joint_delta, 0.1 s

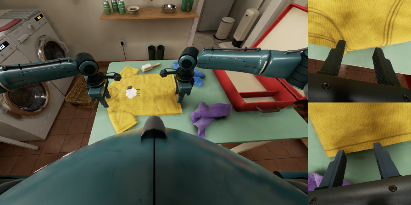R joints 84 33 -99 97 84 -78 -28, 458 -120 51, 0 0 -100, 100 6 0, 45. L joints 79 52 -95 106 80 -79 -32, 436 230 43, 0 0 -100, -100 -5 0, 45. Torso joints 378. Base. Head 0 54. Camera 102 0 496, 58 0 -81, 0 -100 0

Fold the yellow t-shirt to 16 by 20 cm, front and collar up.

R483496493490485515498495 L487496495492488513499495 B500500500 E501500
